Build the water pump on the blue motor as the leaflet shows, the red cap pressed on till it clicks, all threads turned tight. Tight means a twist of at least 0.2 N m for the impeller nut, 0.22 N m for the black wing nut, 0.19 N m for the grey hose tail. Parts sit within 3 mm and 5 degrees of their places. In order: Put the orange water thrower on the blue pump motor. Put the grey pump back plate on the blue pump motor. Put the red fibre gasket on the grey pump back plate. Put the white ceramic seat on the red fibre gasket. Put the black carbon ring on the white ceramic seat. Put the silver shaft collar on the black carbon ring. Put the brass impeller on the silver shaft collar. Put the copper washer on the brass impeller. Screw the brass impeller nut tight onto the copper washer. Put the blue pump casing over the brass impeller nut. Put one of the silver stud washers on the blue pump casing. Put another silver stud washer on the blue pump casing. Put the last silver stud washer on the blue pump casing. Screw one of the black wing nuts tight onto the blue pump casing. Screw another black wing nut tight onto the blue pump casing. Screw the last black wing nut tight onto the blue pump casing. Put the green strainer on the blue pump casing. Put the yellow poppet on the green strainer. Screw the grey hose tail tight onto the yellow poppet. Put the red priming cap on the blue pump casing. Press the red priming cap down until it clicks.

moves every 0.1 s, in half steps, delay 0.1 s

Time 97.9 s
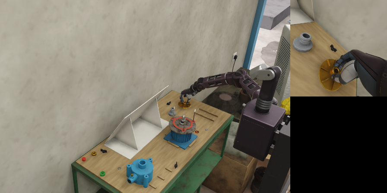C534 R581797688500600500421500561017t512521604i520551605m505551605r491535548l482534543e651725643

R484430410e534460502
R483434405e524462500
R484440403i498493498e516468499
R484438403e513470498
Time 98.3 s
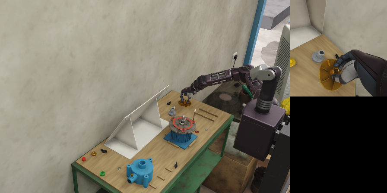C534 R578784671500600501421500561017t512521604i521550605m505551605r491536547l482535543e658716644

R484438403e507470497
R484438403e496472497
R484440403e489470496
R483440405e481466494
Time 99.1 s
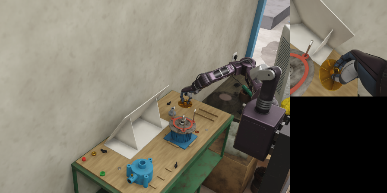C534 R572760634500600500421500561017t512521604i520551605m505551605r491536547l482535543e655704642

R482460401e445454478
R483474405e444458475
R486488414e445452469
R490500433e453460471
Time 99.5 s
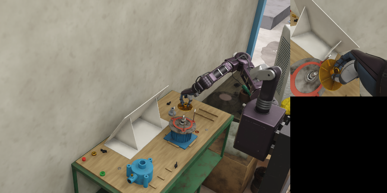C534 R569753615500600500421500561017t512521604i520551605m505551605r491536547l482535543e644694638

R492512454e465482481
R497514475e479500492
Re490504498
R501502496
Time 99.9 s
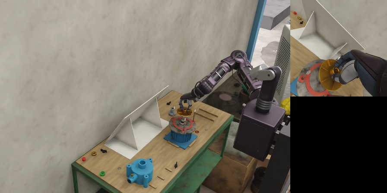C534 R567755607500600500421500561017t512521604i520551605m505551605r491536547l482535543e636690634

hold
hold
Rt500517495m500490495
hold
hold
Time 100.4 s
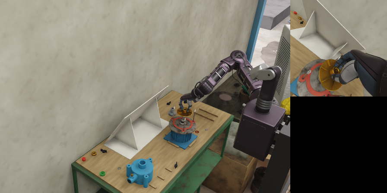C534 R567756607500600500421500561017t512521604i520551605m505551605r491536547l482535543e636690634

R500498498
hold
hold
R501508496499500504500
R501518496497500506500
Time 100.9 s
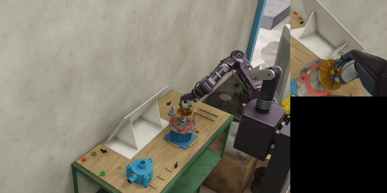C534 R567756607500600500421500561017t512521604i520551605m505551605r491536547l482535543e636690634

R500522498
R498520498
R498522498
R499524496
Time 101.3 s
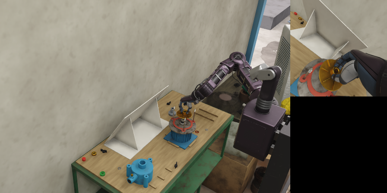C534 R567760607497600498421499561017t512521604i520551605m505551605r491536547l482535543e636693635

R501524496
R500520498
R500522498e494510501
R501524496t501513497i499495499m500492497e494510501
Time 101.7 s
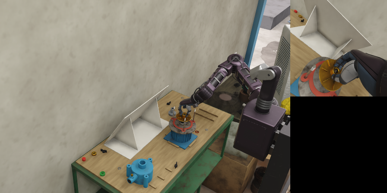C534 R567765607498600498421499561017t512521604i520551605m505551605r491536547l482535543e634697636

R501520496t500504499i500498499m500497499
R501510496t500499500i500501500m500501500
R500502498t500497500i500503500m500503500
Rt500496500i500505500m500505500
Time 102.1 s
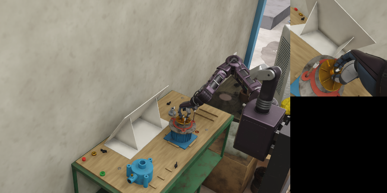C534 R567769607498600498421499561019t512520604i520552605m505552606r491536547l482535543e633699636

Rt501495500i500509500m500509500r500500503l500500502
Rt501499500i500507500m500506500r500499503l500499502
Rt501501500i500504500r500498506l501498505
Rt500502500r500500503l500499503
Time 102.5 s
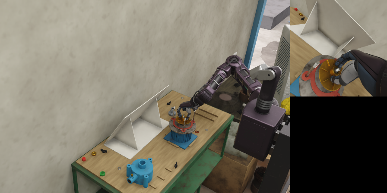C534 R567769607497600498421499561031t512516604i520560605m505559605r492535549l482534544e633699636

Rr500500503
R500490498t500501500m500501500l500500501
R500472498r500500502
R501454496l501500501
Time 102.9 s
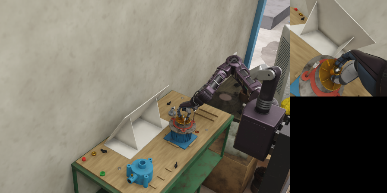C534 R567769607498600498421499561030t512518604i520561605m505560605r492534553l482533547e633698636

R501442496l500500501
R499440496r500499501l500500501e516460491
R498446498503500496500l500500501
R499464496503500494500
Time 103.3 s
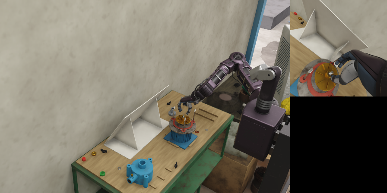C534 R567758607497600498421499561030t513518604i520561605m506561605r492534555l482533549e636692635

R499482496l501500501
hold
hold
hold
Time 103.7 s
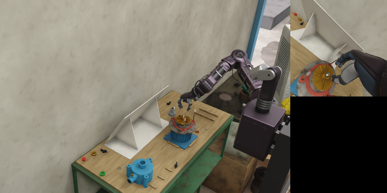C534 R567754607500600500421500561030t513518604i520561605m506561605r492534555l482533550e636689633

hold
Rt500499500i500501500m500499500
Rt500493501i499508501m499492495
Rt500483501i496518501m499481482
Rt500477500i496524499m500478466
Rt500479498i494519497m500485468
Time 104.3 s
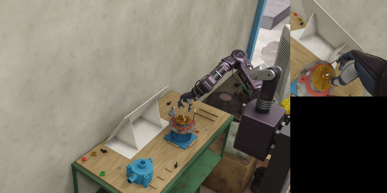C534 R567754607500600500421500561041t512506606i518575607m505545592r492534555l482533550e636689633

Rm500495481
Rm501499493
Rm500500496
Rm500501496
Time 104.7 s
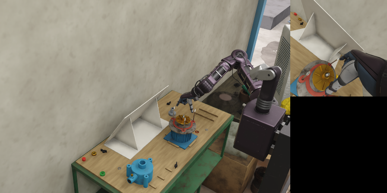C534 R567754607500600500421500561059t512490603i513588604m505536566r492534555l482533550e636689633

R497492506t501508500i500492500
R490478519t501513496i500488495
R486480542t500515490i500487491
R487500571t500512487i500489487
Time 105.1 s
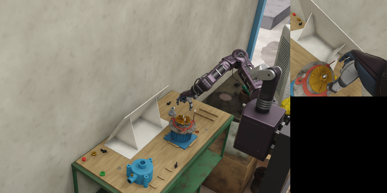C534 R566751609500600500421500561043t513501602i513577602m505537563r492534555l482533550e637688633

R514522578t500511491i500490492
R555532563502500500500t500502499i500501500e574528528
R584546532t499503499i500498500m500500499r500500499l500500499e583532526
R588566508502500502500t500503499i500499498m501500500r500500501l500499500e575546524
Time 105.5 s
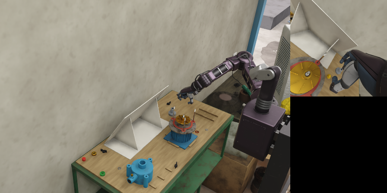C534 R571756624500600500421500561029t513511593i513569594m505537563r492534555l482533550e647693638

R576586494502500502500t500505497i501494496m500500499r500500499l500500499e553556520
R565596488t501508497i502490496m500500497r500500498l500500498e539560518
R558602486502500500500t501510497i502489497l501500498
R551602487t500499500i499501501m500500501r500500501l500500501e532584514
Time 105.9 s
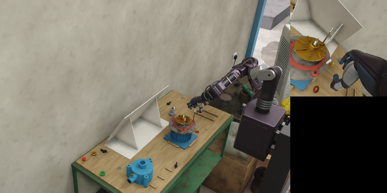C534 R586773623498600501421498561018t514518590i514560589m505537560r492533554l482533548e659703642

R543600490502500502500e525582509
R527590495e509570504
R513574494t500498501i500502501l500500501e504558499
R503556496e500550498
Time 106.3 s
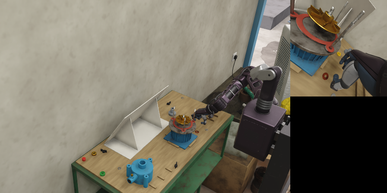C534 R594792622497600502421497561021t513516590i514563591m505537562r492533555l482533550e663718644

R500536498e498530498
hold
hold
hold
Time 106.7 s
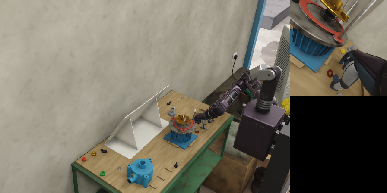C534 R594799622497600502421497561022t513516591i514563592m505537562r492534555l482533550e662725644

R500518500
R500536502
R500544502
R500540500
R500532498e501526496
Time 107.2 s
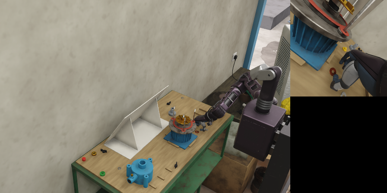C534 R594804622497600502421497561022t513516591i514563592m505537562r492534555l482533550e661728644

R498522498e505524497
R498510498e505516497
hold
R500500498
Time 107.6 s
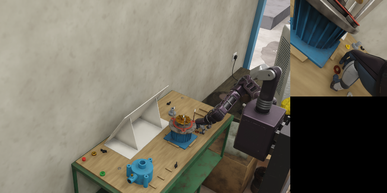C534 R594809622497600502421497561022t513516591i514563592m505537562r492534555l482533550e661733643

hold
hold
Rt500505500i500495500
hold
Rt501504500i501495500
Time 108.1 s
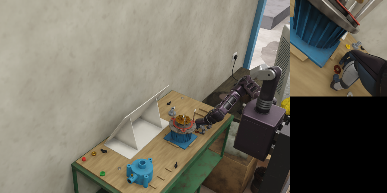C534 R594809622497600502421497561018t513518590i514561592m505537562r492534555l482533550e661733643

Ri501495500
Rt501501500i501495500
Rt500498500i500495500
Rt499497500i500495500
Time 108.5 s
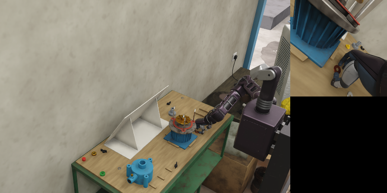C534 R594810622497600502421497561012t514521590i515555592m505537562r492534555l482533550e661733643

Rt500499500i500499500
Rt500504500i500498499r500500499l500500499
Rt501506499i501497498m500500497r500500497l501500498
hold
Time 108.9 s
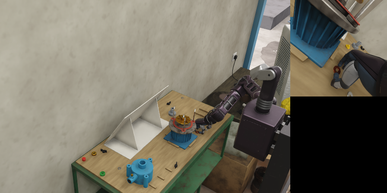C534 R594809622497600502421497561012t514521591i515553592m505537562r492534555l482533549e661733643

Ri501495498l501500498
Rm500500497r500500498l500500498
Rr500500498l500500498
hold
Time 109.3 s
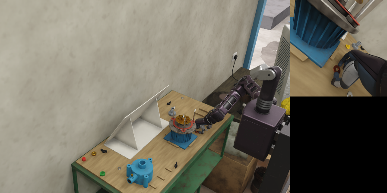C534 R594809622497600502421497561011t514522591i515554592m505537558r492533552l482533547e662733643

R500496500t500503498m500500498r500501498l500501498
R498476500
R498450498
R497418495
R493398495m500500499r500501499l500501499e515444505
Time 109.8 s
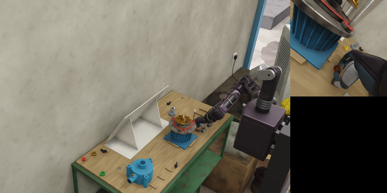C534 R594805623497600502421497561011t514522591i515554592m505537555r492534549l482534545e663731643

R487386492e506436503
R484384489
R482384488
R480384488e493434495
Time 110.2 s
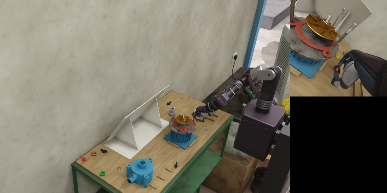C534 R592783621497600502421496561011t514522591i515554592m505537554r492535549l482535544e665719644

R476384485e485416491
R467394482e472404485
R445422469e437404476
R425458457500502498500e406422472
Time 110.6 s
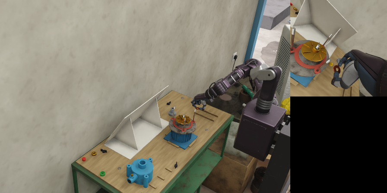C534 R587760619497600502421496561011t514522591i515554592m505537554r492535549l482535544e662703642

R419498456e395460474
R428524462e408494481
R446532472
R465524479
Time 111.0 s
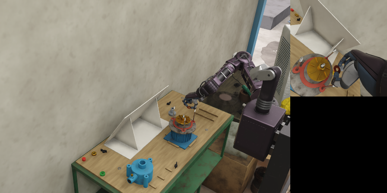C534 R573757611498600502421498562011t514522591i515554592m505537554r492535549l482535544e643693637

R482514486
hold
hold
hold
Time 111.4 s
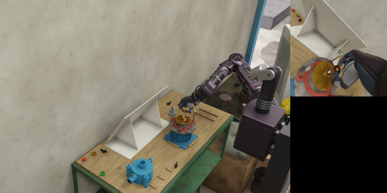C534 R568761608498600502421497561011t514522591i515554592m505537554r492535549l482535544e636695636

R499506494502500500500e493496497
R496514487504500501500e481494490
R496520487e481494490
R497518493e489494494
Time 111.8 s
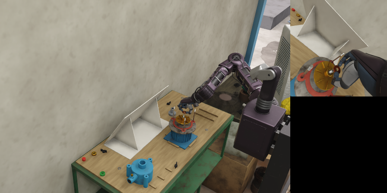C534 R568763607498600503421496561011t514522591i515554592m505537554r492535549l482535544e634694635

R500510498
hold
hold
hold
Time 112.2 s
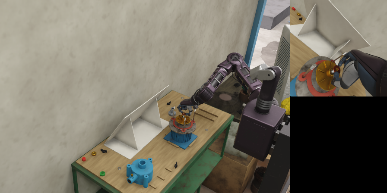C534 R567765607498600504421496561011t514522591i515554592m505537554r492535549l482535544e632694634

R501500496
R501502496
R500502498
R500502498
R500504498
R501506496
